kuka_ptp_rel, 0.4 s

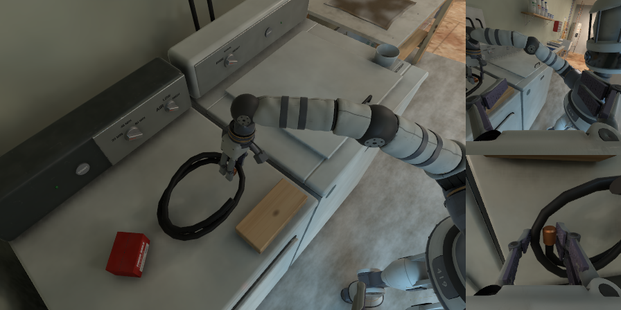R joints 142 5 -11 39 10 -78 34, 580 -294 987, 17 3 -98, 70 70 14, 45. L joints 145 52 75 91 10 -74 118, 322 78 1217, -33 -93 -16, -94 31 14, 120. Torso joints 413. Camera 552 135 1692, 3 -55 -83, -100 2 -6

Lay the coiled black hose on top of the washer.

R: PTP_REL {A1 11.61, A2 2.13, A3 0.20, A4 8.12, A5 1.08, A6 4.87, A7 -1.72}
R: GRIP(35.8)
L: PTP_REL {A1 -0.06, A2 -0.04, A3 -0.01, A4 -0.11, A5 0.00, A6 -0.07, A7 -0.03}
